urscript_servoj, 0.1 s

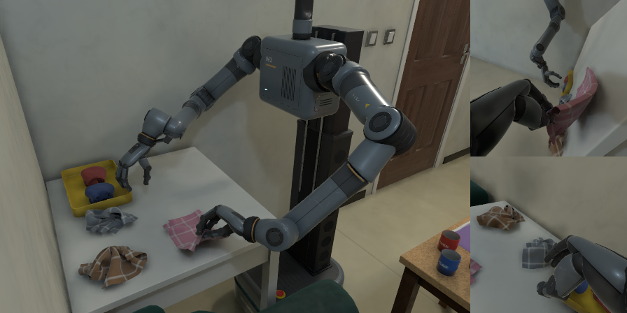R joints 37 31 -48 92 22 -66 55, 647 -69 881, 0 10 -99, 100 5 1, 42, tips 17 18 124, 26 76 125, 6 76 124, -15 76 121. L joints 36 77 -85 92 35 47 -7, 553 254 869, 65 -43 -62, 0 82 -57, 0, tips 15 -41 124, 24 -52 125, 6 -51 127, -13 -48 121. Torso joints 688. Base. Camera 861 925 1477, -46 -76 -46, -86 51 0
servoj([0.6524, 0.5361, -0.8358, 1.6019, 0.3841, -1.1465, 0.9682]) # right
rq_move(144) # right
set_thumb([0.017, 0.018, 0.124]) # right
set_index([0.026, 0.076, 0.125]) # right
set_middle([0.006, 0.076, 0.124]) # right
set_ring([-0.015, 0.076, 0.121]) # right
servoj([0.6332, 1.3447, -1.4773, 1.6085, 0.6131, 0.8130, -0.1283]) # left
rq_move(255) # left
set_thumb([0.015, -0.041, 0.124]) # left
set_index([0.024, -0.052, 0.125]) # left
set_middle([0.006, -0.051, 0.127]) # left
set_ring([-0.013, -0.048, 0.121]) # left
set_torso([0.688])
set_base([0.000, 0.000, 0.0000])

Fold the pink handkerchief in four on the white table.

set_thumb([0.017, 0.017, 0.124]) # right
servoj([0.6965, 1.4294, -1.4802, 1.7966, 0.6236, 0.5845, -0.1884]) # left
set_thumb([0.023, -0.081, 0.102]) # left
set_index([0.022, -0.028, 0.114]) # left
set_middle([0.006, -0.036, 0.118]) # left
set_ring([-0.012, -0.048, 0.121]) # left
set_base([0.000, 0.000, 0.0003])
